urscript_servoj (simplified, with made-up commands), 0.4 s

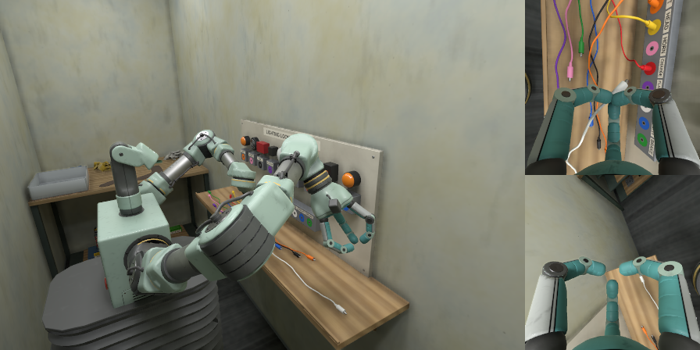R joints 157 55 -130 104 -138 131 42, 444 -475 284, 30 -51 -81, -41 70 -59, 23, tips 0 -19 133, 17 9 133, -17 9 132. L joints 124 11 -108 110 -132 120 93, 499 92 134, 48 42 -77, 58 51 64, 1, tips 0 7 129, 9 -4 132, -10 -3 132. Torso joints 218. Base. Camera 2 -878 640, 44 84 -31, 88 -48 -4
right: servoj([2.7456, 0.9677, -2.2715, 1.8126, -2.4079, 2.2912, 0.7397])
right: rq_move(215)
right: set_thumb([0.000, -0.019, 0.133])
right: set_index([0.017, 0.009, 0.133])
right: set_middle([-0.017, 0.009, 0.132])
left: servoj([2.1610, 0.1991, -1.8909, 1.9267, -2.2955, 2.0883, 1.6197])
left: rq_move(252)
left: set_thumb([0.000, 0.007, 0.129])
left: set_index([0.009, -0.004, 0.132])
left: set_middle([-0.010, -0.003, 0.132])
set_torso([0.218])
set_base([0.000, 0.000, 0.0000])

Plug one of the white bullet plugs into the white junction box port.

right: rq_move(214)
right: set_thumb([0.000, -0.020, 0.132])
right: set_index([0.017, 0.010, 0.133])
left: servoj([2.1345, 0.2376, -1.8783, 1.9762, -2.3725, 1.9118, 1.4831])
left: rq_move(255)
left: set_thumb([0.000, 0.005, 0.128])
left: set_index([-0.001, 0.001, 0.125])
left: set_middle([0.000, 0.001, 0.124])
set_base([0.000, 0.000, -0.0002])
